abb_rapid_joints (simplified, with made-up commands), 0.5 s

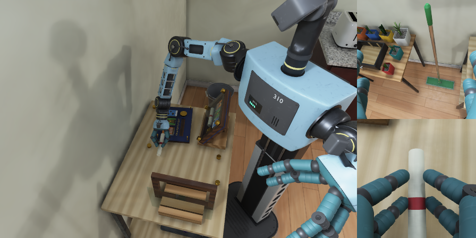R joints 68 72 -136 85 -158 -25 -56, 364 -369 92, 38 52 -77, 80 -59 0, 14, tips 19 -15 131, 19 15 131, -19 17 132, -19 -17 131. L joints 18 92 35 126 -76 80 -82, 414 288 706, 77 -26 -58, -47 -85 -24, 112, tips 19 66 131, 19 -66 131, -19 -66 131, -19 66 131. Torso joints 890. Base. Camera 635 346 1089, -33 -60 -73, -87 49 -2
T_ROB_R: MoveAbsJ [68.2,72.4,-135.8,84.5,-158.5,-24.6,-56.4], v10, fine, tool0;
T_ROB_R: g_MoveTo 13.7;
T_ROB_R: Set_thumb [18.6,-15.0,131.1];
T_ROB_R: Set_index [18.6,14.9,130.7];
T_ROB_R: Set_middle [-18.6,17.1,131.5];
T_ROB_R: Set_ring [-18.6,-16.6,131.4];
T_ROB_L: MoveAbsJ [17.8,92.4,35.4,126.2,-76.1,79.9,-81.7], v10, fine, tool0;
T_ROB_L: g_MoveTo 111.7;
T_ROB_L: Set_thumb [18.6,66.1,131.0];
T_ROB_L: Set_index [18.6,-66.2,131.0];
T_ROB_L: Set_middle [-18.6,-66.2,131.0];
T_ROB_L: Set_ring [-18.6,66.2,131.0];
Set_torso [889.6];
Set_base [0.0,0.0,0.0];

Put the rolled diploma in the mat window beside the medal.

T_ROB_R: MoveAbsJ [50.9,82.9,-135.6,80.6,-147.9,-40.7,-78.2], v300, fine, tool0;
T_ROB_R: g_MoveTo 13.9;
T_ROB_R: Set_thumb [18.6,-14.9,131.2];
T_ROB_R: Set_index [18.6,15.2,130.8];
T_ROB_R: Set_middle [-18.6,8.5,128.6];
T_ROB_R: Set_ring [-18.6,-8.6,128.3];
T_ROB_L: MoveAbsJ [17.6,92.6,35.3,126.1,-76.2,79.7,-81.7], v10, fine, tool0;
